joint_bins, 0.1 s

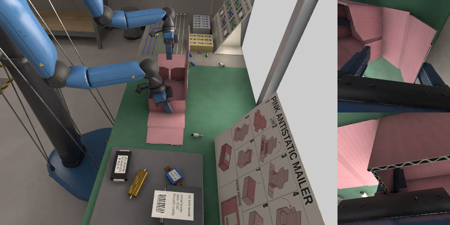R joints -15 4 90 -5 -74 14, 523 -116 19, 35 1 -94, -3 100 0, 7. L joints 20 11 81 41 -97 -18, 505 215 61, 13 -65 -75, 7 76 -65, 94. Torso joints 816. Base. Camera 568 -815 731, -5 69 -72, 100 8 1

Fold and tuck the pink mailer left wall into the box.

128 128 129 128 128 128 10 126 126 135 129 126 133 254 128 128 128 128
